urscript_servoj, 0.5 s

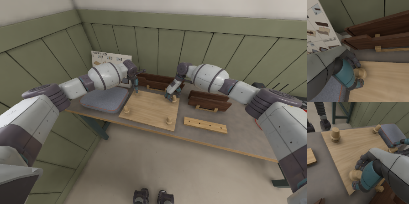R joints 79 31 -80 76 91 -76 -71, 719 -117 900, 11 -27 -96, -35 89 -29, 45, tips 21 25 153, 34 91 154, 9 91 154. L joints 75 38 -75 80 53 -76 66, 786 217 897, -28 -12 -95, -88 -37 30, 45, tips 21 -26 153, 34 -91 154, 9 -91 155. Torso joints 551. Base. Head 5 50. Camera 129 6 1526, 64 6 -77, 9 -100 0
servoj([1.3713, 0.5483, -1.3928, 1.3282, 1.5833, -1.3324, -1.2425]) # right
rq_move(159) # right
set_thumb([0.021, 0.025, 0.153]) # right
set_index([0.034, 0.091, 0.154]) # right
set_middle([0.009, 0.091, 0.154]) # right
servoj([1.3072, 0.6625, -1.3112, 1.3957, 0.9191, -1.3291, 1.1537]) # left
rq_move(159) # left
set_thumb([0.021, -0.026, 0.153]) # left
set_index([0.034, -0.091, 0.154]) # left
set_middle([0.009, -0.091, 0.155]) # left
set_torso([0.551])
set_base([0.000, 0.000, 0.0000])
set_head([0.0858, 0.8719])

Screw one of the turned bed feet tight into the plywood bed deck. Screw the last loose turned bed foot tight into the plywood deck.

servoj([1.4433, 0.4575, -1.5027, 1.2610, 1.5864, -1.6381, -2.2583]) # right
rq_move(180) # right
set_thumb([0.021, 0.031, 0.153]) # right
set_index([0.034, 0.085, 0.154]) # right
set_middle([0.009, 0.085, 0.154]) # right
servoj([1.2690, 0.5352, -1.2087, 1.3006, 0.8510, -1.7564, 2.1783]) # left
rq_move(183) # left
set_thumb([0.021, -0.033, 0.153]) # left
set_index([0.034, -0.085, 0.154]) # left
set_middle([0.009, -0.084, 0.155]) # left
set_base([0.000, 0.000, 0.0005])
set_head([0.0873, 0.8717])
